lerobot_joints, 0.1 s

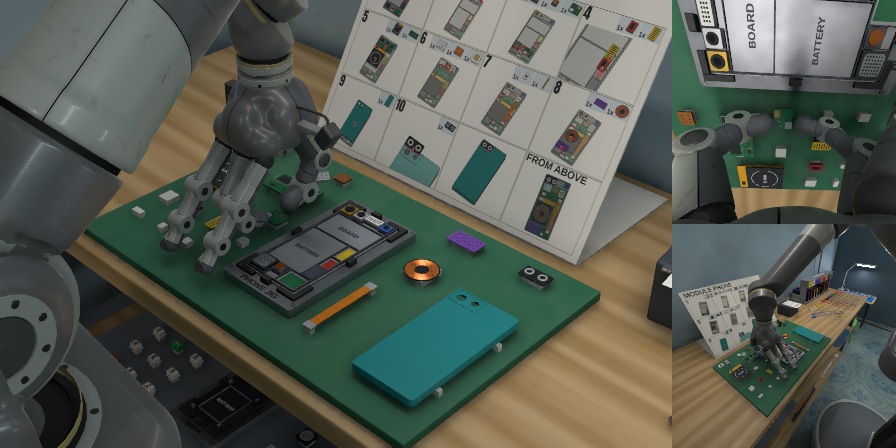R joints -4 48 41 102 -57 54 -134, 514 315 23, 0 0 -100, -100 -9 0, 24, tips 0 -24 158, 30 125 157, 0 22 160, -30 125 157. Torso joints 777. Base. Camera -72 -533 692, 52 65 -55, 77 -63 -2
{"j1.pos": -3.8, "j2.pos": 48.0, "j3.pos": 41.0, "j4.pos": 102.0, "j5.pos": -56.7, "j6.pos": 54.4, "j7.pos": -133.6, "grip.pos": 16, "thumb_x.pos": 0.0, "thumb_y.pos": -24.4, "thumb_z.pos": 157.9, "index_x.pos": 30.3, "index_y.pos": 124.9, "index_z.pos": 156.8, "middle_x.pos": 0.0, "middle_y.pos": 22.5, "middle_z.pos": 159.8, "ring_x.pos": -30.3, "ring_y.pos": 124.8, "ring_z.pos": 156.6, "t1.pos": 776.8, "forward.pos": 0.0, "left.pos": 0.0, "turn_left.pos": 0.0}

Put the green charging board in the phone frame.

{"j1.pos": -3.8, "j2.pos": 48.0, "j3.pos": 41.0, "j4.pos": 102.0, "j5.pos": -56.7, "j6.pos": 54.4, "j7.pos": -133.6, "grip.pos": 9, "thumb_x.pos": 0.0, "thumb_y.pos": -19.4, "thumb_z.pos": 157.9, "index_x.pos": 30.3, "index_y.pos": 124.8, "index_z.pos": 156.9, "middle_x.pos": 0.0, "middle_y.pos": 17.5, "middle_z.pos": 159.8, "ring_x.pos": -30.3, "ring_y.pos": 124.2, "ring_z.pos": 157.0, "t1.pos": 776.9, "forward.pos": -0.2, "left.pos": 0.0, "turn_left.pos": 0.0}
